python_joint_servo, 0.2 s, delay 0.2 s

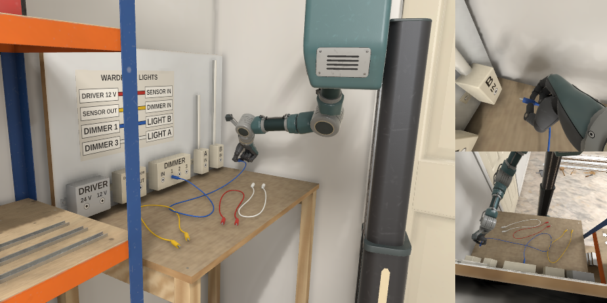R joints -2 38 9 76 1 -66 116, 435 -595 53, 45 -7 -89, -35 -93 -11, 1, tips 18 34 106, 18 56 108, 6 44 64, -10 42 57, -22 41 52. Torso joints 915. Base. Camera 19 924 442, 28 -94 -21, -96 -29 2
arm.servo_j([-0.034, 0.664, 0.163, 1.327, 0.018, -1.152, 2.016])
arm.gripper.move(0.001)
arm.move_thumb(0.018, 0.034, 0.106)
arm.move_index(0.018, 0.056, 0.108)
arm.move_middle(0.006, 0.044, 0.064)
arm.move_ring(-0.010, 0.042, 0.057)
arm.move_little(-0.022, 0.041, 0.052)
torso.move(0.915)
base.move(0.000, 0.000, 0.000)

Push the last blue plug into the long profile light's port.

arm.servo_j([0.076, 0.675, 0.142, 1.167, 0.105, -1.074, 1.920])
arm.gripper.move(0.000)
arm.move_thumb(0.019, 0.038, 0.104)
arm.move_index(0.019, 0.053, 0.107)
arm.move_middle(0.006, 0.045, 0.065)
arm.move_ring(-0.010, 0.042, 0.058)
arm.move_little(-0.022, 0.041, 0.053)
